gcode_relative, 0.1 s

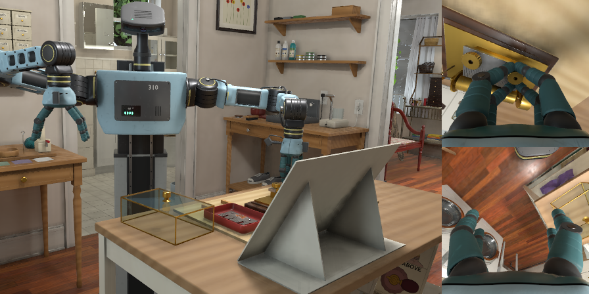R 447 -235 241, 0 0 -100, 7 100 0, 112, tips 19 -66 131, 19 66 131, -19 66 131, -19 -66 131. L 436 450 99, 0 0 -100, -81 58 0, 0, tips 19 5 131, 19 -7 131, -19 -6 132, -19 6 131. Base. Camera 1703 -63 435, -96 21 -18, 21 98 3

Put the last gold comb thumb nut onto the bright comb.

T2 G91 G1 X0.2 Y0.7 Z0.3 A-0.2 B-0.4 C-4.0 S0.0
T2 M100 (thumb) 0.2 -4.2 -2.6
T2 M100 (index) 0.0 5.7 -3.7
T2 M100 (middle) 0.0 5.7 -3.2
T2 M100 (ring) 0.0 -5.9 -3.6
